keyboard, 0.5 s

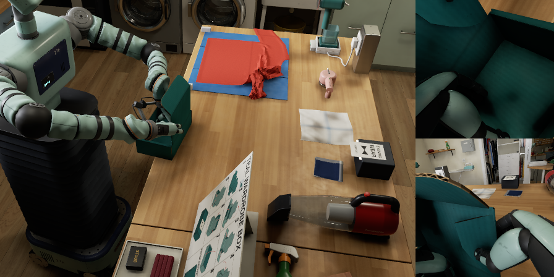R -103 937 1096, 12 62 78, 99 1 -15, 1, tips 12 35 101, 17 49 103, 3 49 103. L -142 1038 1195, -32 93 15, -84 -36 40, 61, tips 13 -3 105, 17 -76 106, 3 -76 106. Base. Camera 1966, 1 67 74, 100 -2 0

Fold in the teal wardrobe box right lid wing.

R> a3 w1 thumb -4 -20 9 index 0 15 6 middle 0 4 2 L> z5 middle 1 0 -2
